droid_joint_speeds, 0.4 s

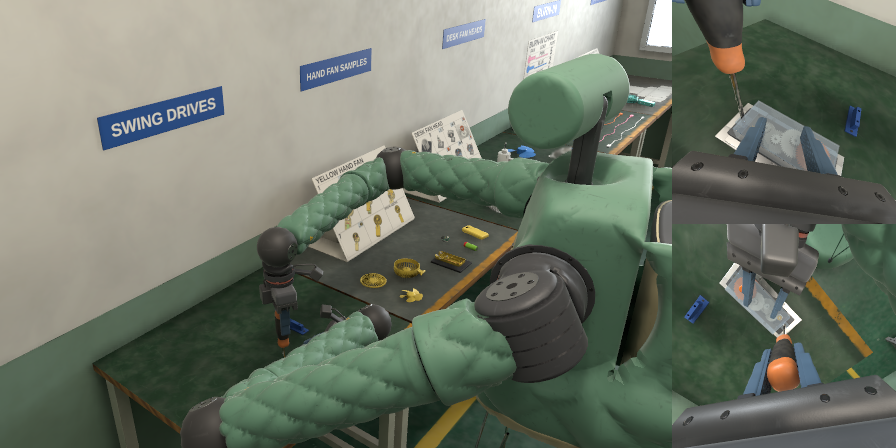R joints 80 30 -91 114 -101 89 -141, 638 13 181, -1 -2 -100, -72 69 0, 29. L joints 62 22 -103 120 3 -104 -74, 620 -55 65, 81 11 -57, 14 -99 0, 48. Torso joints 737. Base. Camera 14 1001 1022, 39 -80 -45, -90 -44 0

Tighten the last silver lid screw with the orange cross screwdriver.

[-0.12, 0.00, 0.12, -0.02, -0.04, 0.06, 1.90, 1.00, 0.00, 0.00, 0.00, -0.01, 0.00, 0.01, 0.00, 0.56, 0.002, 0.000, 0.000, 0.000]
